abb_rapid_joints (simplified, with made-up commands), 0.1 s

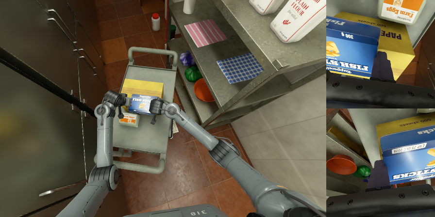R joints 25 6 -44 83 -27 -82 85, 528 -19 1121, 38 -7 -92, 24 97 3, 0. L joints 17 -1 1 82 -34 -80 18, 579 178 1124, 30 -12 -95, 26 96 -4, 0. Torso joints 770. Base. Camera 216 -7 1878, 37 -4 -93, -12 -99 0
T_ROB_R: MoveAbsJ [25.0,6.5,-44.5,82.7,-27.1,-81.8,84.8], v10, fine, tool0;
T_ROB_R: g_MoveTo 0.0;
T_ROB_L: MoveAbsJ [16.7,-1.3,1.5,82.1,-33.9,-79.8,18.4], v10, fine, tool0;
T_ROB_L: g_MoveTo 0.0;
Set_torso [770.4];
Set_base [0.0,0.0,0.0];

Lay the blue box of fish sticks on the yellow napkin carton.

T_ROB_R: MoveAbsJ [31.7,2.7,-43.8,71.6,-27.0,-76.7,83.2], v500, fine, tool0;
T_ROB_R: g_MoveTo 0.3;
T_ROB_L: MoveAbsJ [25.0,-0.1,0.6,70.4,-31.9,-75.7,16.6], v500, fine, tool0;
T_ROB_L: g_MoveTo 0.5;
Set_base [-0.1,0.0,0.0];
